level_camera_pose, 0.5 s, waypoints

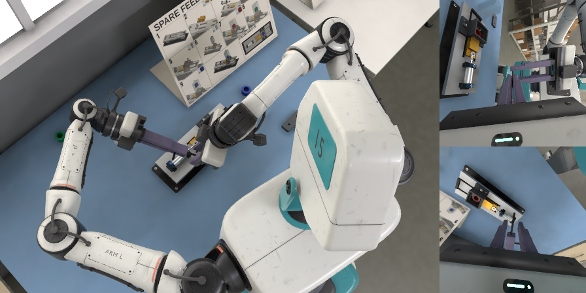R -16 1013 393, -33 94 8, -23 0 -97, 30. L -55 1006 402, 91 34 -22, 34 -94 -7, 4. Base. Camera 1197, 4 92 38, 100 -4 0
R496753348467594508477500403030 L486751351591534478534406493004 B500500500

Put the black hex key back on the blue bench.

R496753348466594508477500403000 L486752351591534478534406493000
